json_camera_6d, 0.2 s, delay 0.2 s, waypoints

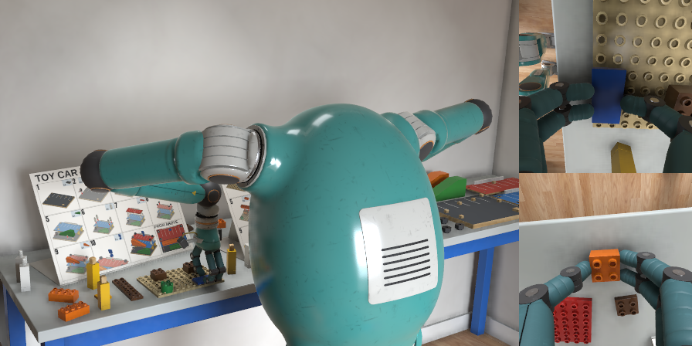R 414 196 2063, -3 97 24, -86 10 -49, 28, tips 0 -23 145, 12 22 147, -12 22 147. L -139 276 1731, -3 97 25, -57 -23 79, 25, tips 0 23 130, 12 -19 131, -12 -19 131. Base. Camera 714, 3 -97 -25
{"right": {"position": [0.414, 0.196, 2.063], "rotation": [0.503, 0.221, -0.836, -0.864, 0.101, -0.493], "gripper": 0.028, "thumb": [0.000, -0.023, 0.145], "index": [0.012, 0.022, 0.147], "middle": [-0.012, 0.022, 0.147]}, "left": {"position": [-0.139, 0.276, 1.731], "rotation": [-0.823, 0.119, -0.555, -0.567, -0.226, 0.792], "gripper": 0.025, "thumb": [0.000, 0.023, 0.130], "index": [0.012, -0.019, 0.131], "middle": [-0.012, -0.019, 0.131]}, "base": [0.000, 0.000, 0.000]}

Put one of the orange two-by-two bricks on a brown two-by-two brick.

{"right": {"position": [0.413, 0.196, 2.063], "rotation": [0.500, 0.222, -0.837, -0.865, 0.098, -0.491], "gripper": 0.014, "thumb": [0.000, -0.018, 0.144], "index": [0.012, 0.018, 0.146], "middle": [-0.012, 0.019, 0.147]}, "left": {"position": [-0.140, 0.279, 1.732], "rotation": [-0.818, 0.119, -0.563, -0.574, -0.224, 0.787], "gripper": 0.026, "thumb": [0.000, 0.024, 0.130], "index": [0.012, -0.020, 0.131], "middle": [-0.012, -0.020, 0.131]}, "base": [0.000, 0.000, 0.000]}
